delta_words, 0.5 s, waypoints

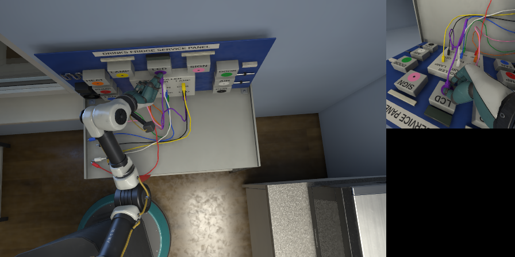R -109 935 332, 48 6 88, 6 99 -10, 0, tips 22 38 123, 16 58 125, 7 45 63, -10 43 56, -22 42 51. Base. Camera 1270, 0 98 18, 100 0 0

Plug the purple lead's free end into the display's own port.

R right 3 down 2 near 4 tipaway 0t499535480i508462476m500500500r500500500l501499500 B500500501
